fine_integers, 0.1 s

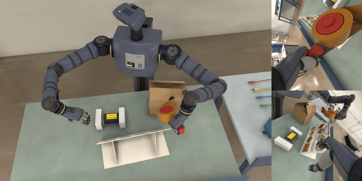R 553 -226 1097, 0 1 -100, -28 96 1, 78, tips 15 1 124, 21 93 125, 4 93 125, -12 94 122, -27 95 107. L 525 341 1112, 23 41 -88, -35 88 31, 0, tips 40 -72 100, 19 -34 76, 5 -33 74, -9 -29 70, -20 -31 77. Base. Camera 1180 294 2273, -59 -17 -79, -22 97 -4
55327,-22576,109724,4392,-31092,-234,7769,1478,69,12445,2109,9335,12524,419,9340,12504,-1207,9443,12162,-2733,9493,10673,52451,34097,111232,-4427,27491,5376,0,4001,-7211,10016,1908,-3415,7593,521,-3286,7409,-895,-2861,7020,-1987,-3053,7712,0,0,0

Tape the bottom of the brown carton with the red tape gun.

55323,-22609,109739,4390,-31097,-240,7805,1481,70,12451,2104,9358,12549,421,9381,12502,-1210,9428,12163,-2725,9499,10669,52308,28665,112164,-3249,27010,4371,0,3627,-8793,8617,1965,-3374,7355,543,-3368,7145,-904,-2909,6763,-1842,-3040,7318,20,0,2
